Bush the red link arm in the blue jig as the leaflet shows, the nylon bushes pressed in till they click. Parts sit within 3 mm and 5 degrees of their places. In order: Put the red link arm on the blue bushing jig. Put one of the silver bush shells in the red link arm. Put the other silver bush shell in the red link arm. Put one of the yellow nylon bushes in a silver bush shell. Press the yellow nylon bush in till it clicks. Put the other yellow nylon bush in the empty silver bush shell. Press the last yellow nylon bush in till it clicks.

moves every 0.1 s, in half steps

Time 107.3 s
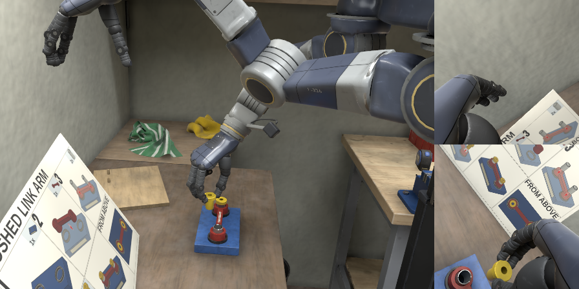C522 R502609439500600500414500449019t515530624i523565625m506564625r490542556l478542551e548549528 L447532420500600500600500496096t515512623i521394624m504394625r487393622l472396602e527535417

R529530471
R515526487
R505512496
R501502498
hold
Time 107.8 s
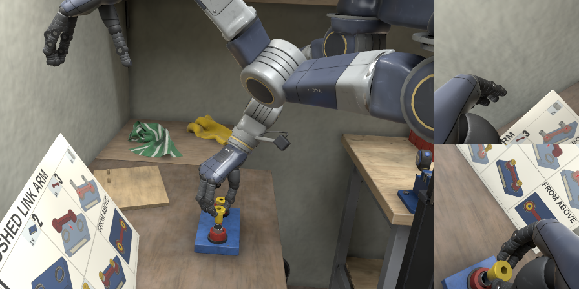C522 R506614436500600499415500447019t515530624i523565625m506564625r490542556l478542551e548554526 L447532420500600500600500496096t515512623i521394624m504394625r487393622l472396602e527535417

Rt501519494r500501500
hold
hold
R502500499
hold
hold
R501500498
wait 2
R502502499
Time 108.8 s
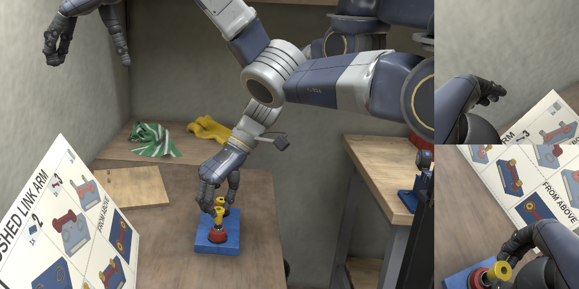C522 R506614436500600499415500447019t515530624i523565625m506564625r490543556l478542551e548554526 L447532420500600500600500496096t515512623i521394624m504394625r487393622l472396602e527535417

R502506499
R504510499e498498501
R504510499e498498501
R502510499
R502508499
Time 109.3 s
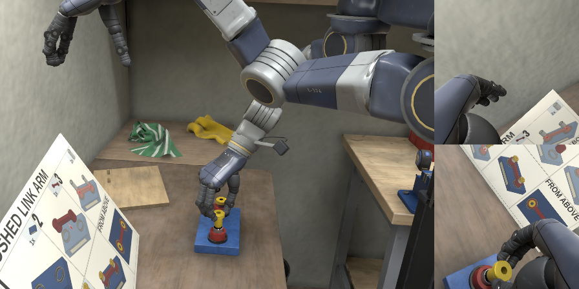C522 R506617436500600499415500447019t515530624i523565625m506564625r490543556l478542551e548555526 L447532420500600500600500496096t515512623i521394624m504394625r487393622l472396602e527535417

R502508499
R503510497
R503510497
R502508499
R502508499
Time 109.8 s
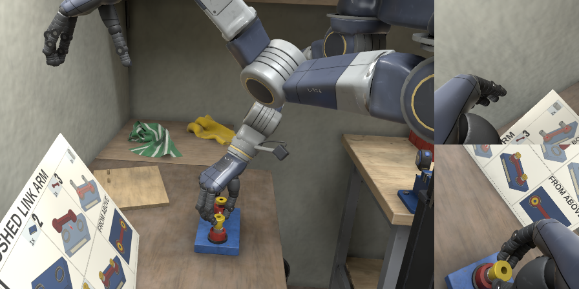C522 R506620436500600499415500447019t515530624i523565625m506564625r490543556l478542551e549556526 L447532420500600500600500496096t515512623i521394624m504394625r487393622l472396602e527535417

R501510498
R501510498
R501508498
R501508498t500519494
R501508498
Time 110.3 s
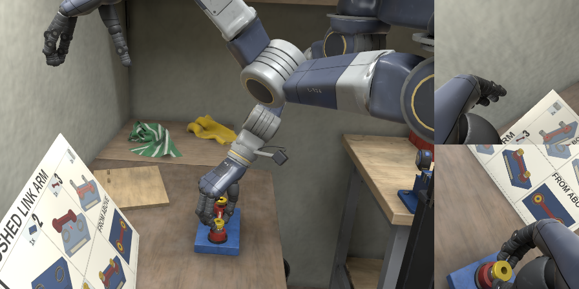C522 R506622436500600499415500447019t515530624i523565625m506564625r490543556l478542551e550558525 L447532420500600500600500496096t515512623i521394624m504394625r487393622l472396602e527535417

R502504499
hold
hold
R503500497t501515496i499493498m500492497
Rt500505499i500498499m500497499
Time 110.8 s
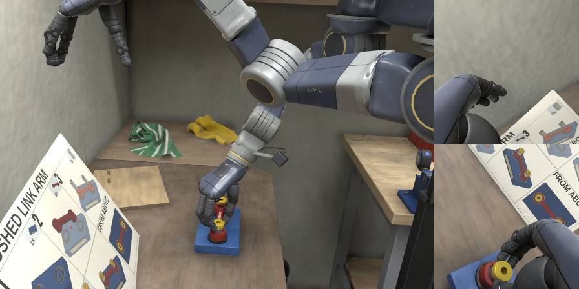C522 R506623436500600499415500447020t514530624i523565625m506564625r490543556l478542551e550558525 L447532420500600500600500496096t515512623i521394624m504394625r487393622l472396602e527535417

Rt500499500i500501500m500501500
Rt500498500i500502500m500502500
Rt500497500i500503500m500503500
Rt500497500i500504500m500504500
Rt500495500i500506501m500505500r500498503l500498504
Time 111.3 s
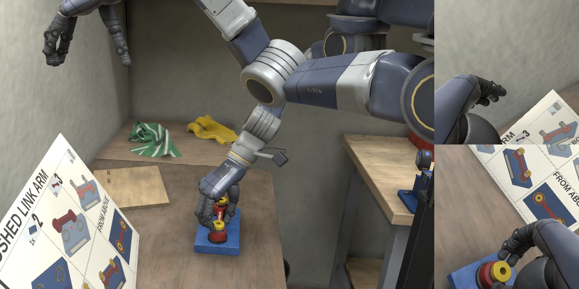C522 R506623436500600499415500447028t514525625i524569625m506569625r490543556l478542551e550559525 L447532420500600500600500496096t515512623i521394624m504394625r487393622l472396602e527535417

Rt501496500i500503501r500497504l500499503
Rr500498506l501498506
hold
R501496498l500500503
R501488498502500501500r500500502l500500502
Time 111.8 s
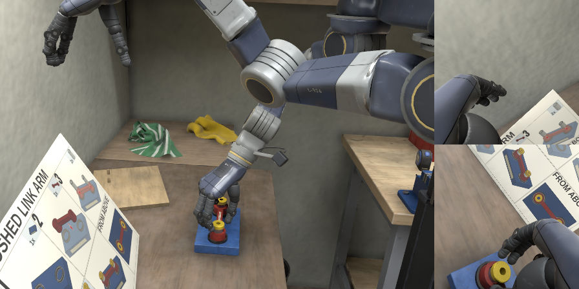C522 R506622436500600500415500447034t515522625i524571626m506572625r490540563l478539558e550558525 L447532420500600500600500496096t515512623i521394624m504394625r487393622l472396602e527535417

R501480498r500500502
R501478498r500500502
R498482494r500500502l501500501
R486490487
R477498479
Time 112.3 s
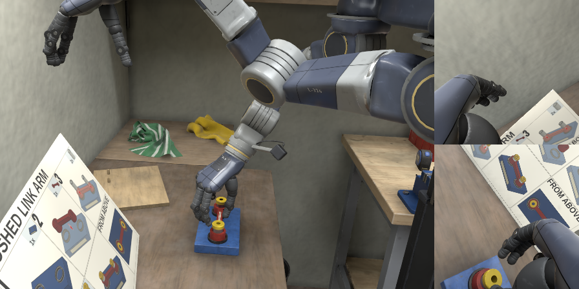C522 R504618435499600500415500447034t515522625i524571626m506572625r490540566l479539559e547557524 L447532420500600500600500496096t515512623i521394624m504394625r487393622l472396602e527535417

R480504481
R488506487
hold
R501500498
hold
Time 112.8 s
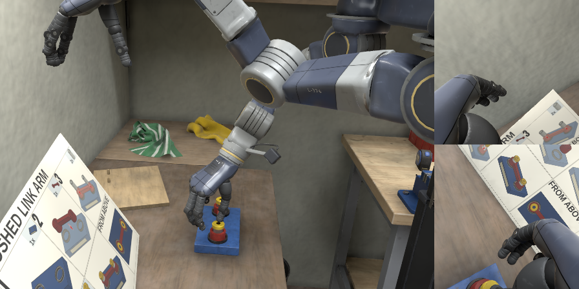C522 R501619432500600500415500447034t515522625i524571626m506572625r490540566l479539560e544559522 L447532420500600500600500496096t515512623i521394624m504394625r487393622l472396602e527535417

hold
hold
R501504498
R501510498
R502514499
R502516499
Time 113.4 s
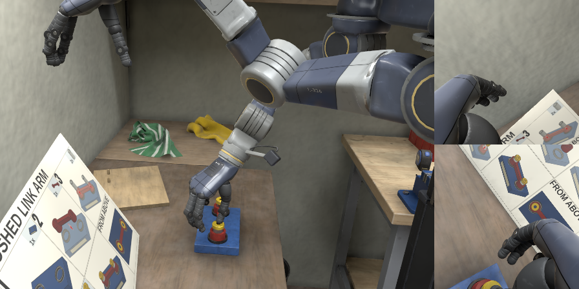C522 R501620432500600500415500447035t515522624i524571626m506572625r490540566l479539560e544559522 L447532420500600500600500496096t515512623i521394624m504394625r487393622l472396602e527535417

R502520499
R500524500
R501526502
Rt502500501
R499528502t503500501
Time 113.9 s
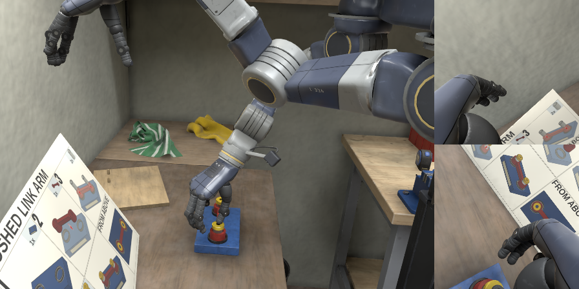C522 R501621432500600500416501446034t513523624i524571626m506572625r490540566l479539560e543559521 L448532420500600500600500496096t515512623i521394624m504394625r487393622l472396602e527535417

R499528502
Rt504500501
hold
hold
R500492500t505490502i500509500m500509500
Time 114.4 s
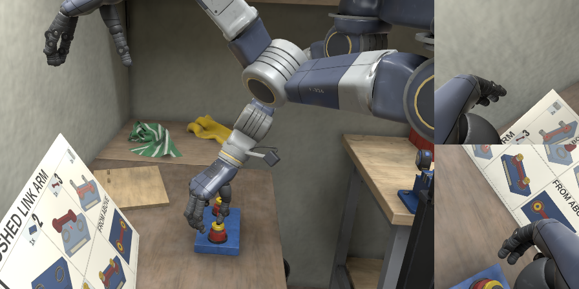C522 R501621432501600501416502447034t514523624i524572626m506572625r490540566l479539560e543559521 L447532420500600500600500496096t515512623i521394624m504394625r487393622l472396602e527535417

R501482502t505487502i500510500m500510500
R502470499t501489501
R506456500t498497499
R514436498
R522420498t498501499e484458509
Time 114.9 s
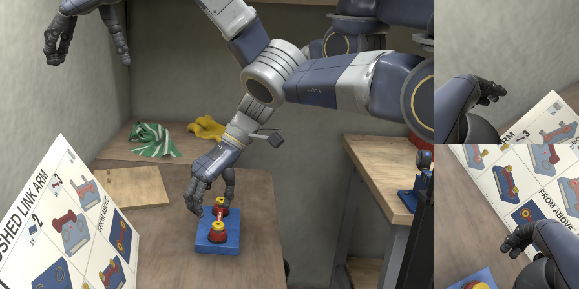C522 R502609432500600500415500447055t516511625i524581626m506582625r490540566l479539560e542556523 L447531420500600500600500496096t515512623i521394624m504394625r487393622l472396602e527535417

R530418497e484454511
R536426496
R534444494
R526462497
R514482498
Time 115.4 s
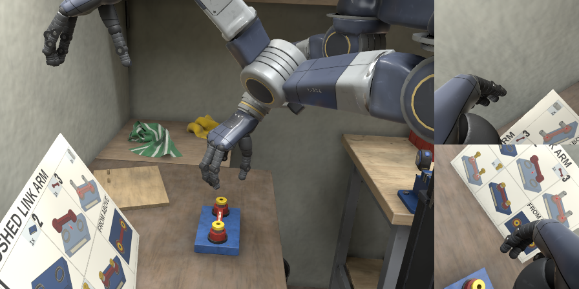C522 R510593432499600500415499447055t515512624i524581626m506582625r490540566l479539560e539547524 L447532420500600500600500496096t515512623i521394624m504394625r487393622l472396602e527535417

hold
R501500498
hold
hold
hold
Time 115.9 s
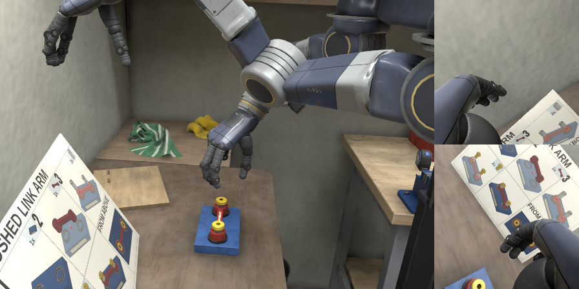C522 R510593432500600500415500447055t515512624i524581626m506582625r490540566l479539560e539547524 L447532420500600500600500496096t515512623i521394624m504394625r487393622l472396602e527535417

hold
hold
hold
hold
hold
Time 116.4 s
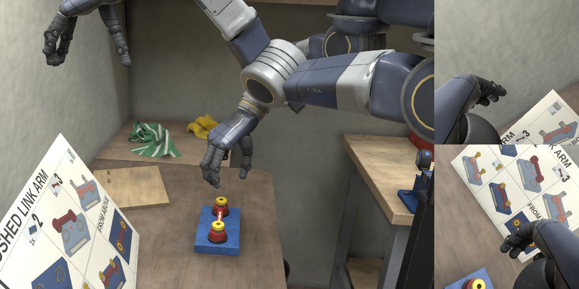C522 R510593432500600500415500447055t515512624i524581626m506582625r490540566l479539560e539547524 L447532420500600500600500496096t515512623i521394624m504394625r487393622l472396602e527535417

done
